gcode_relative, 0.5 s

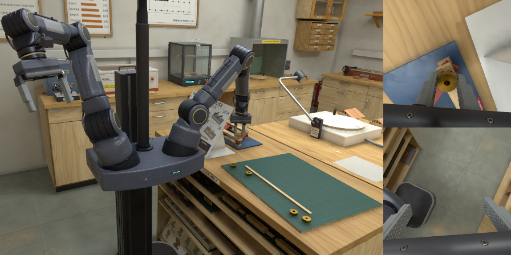R 254 -389 441, 35 20 -91, 50 -86 0, 110. L -75 597 77, 1 0 -100, -51 -86 0, 29. Base. Camera 1159 -488 675, -80 50 -33, 51 86 4

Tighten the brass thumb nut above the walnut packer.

T1 G91 G1 X0.1 Y-0.4 Z-0.1
T2 G91 G1 X-0.5 Y0.1 Z0.0 A-0.3 B0.2 C-0.3 S44.0
